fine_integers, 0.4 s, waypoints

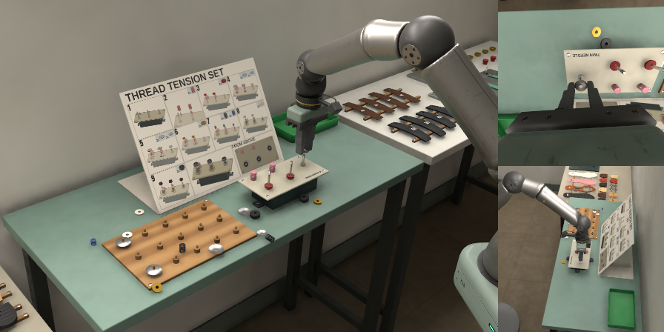R 396 -462 954, 0 0 -100, 79 61 0, 24. Base. Camera 745 866 1685, -13 -85 -50, -99 13 4
39566,-46170,95401,13829,28162,-45,2398,0,0,0

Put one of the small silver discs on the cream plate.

39565,-46168,95001,13842,28143,-66,1887,0,-3,-2
